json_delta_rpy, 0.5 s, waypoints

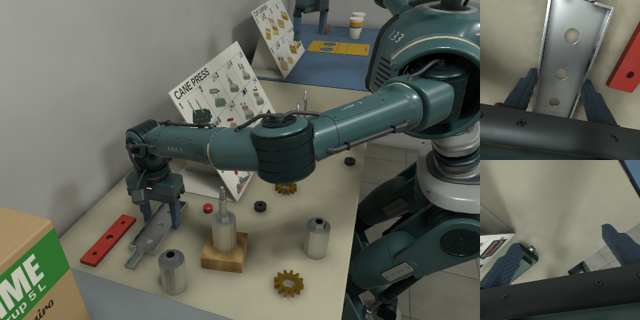R 371 -341 252, 0 0 -100, -50 -86 -1, 110. L 541 387 14, -1 -1 -100, 100 2 -1, 60. Base. Camera 157 903 570, 30 -78 -55, -94 -34 -2

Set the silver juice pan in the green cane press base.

{"right": {"position": {"x": 0.3, "y": -0.7, "z": 0.3}}, "left": {"position": {"x": 0.1, "y": 0.5, "z": 194.2}, "rotation": {"roll": 0.5, "pitch": 0.0, "yaw": -0.1}, "grip": 0.44}, "base": {"forward": -0.1, "left": 0.1, "turn_left": 0.0}}
